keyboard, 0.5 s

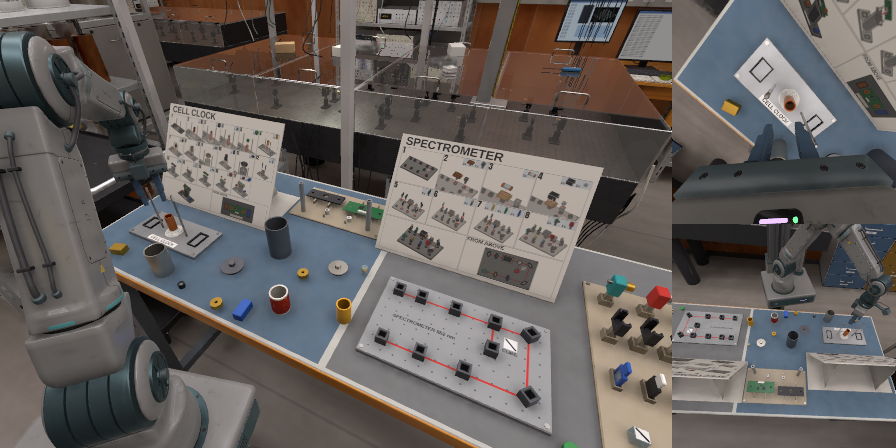R -466 455 688, 0 100 0, 90 0 43, 30. Base. Camera 595, -1 62 78, 100 1 0

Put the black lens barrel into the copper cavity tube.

> d17 f24 s99
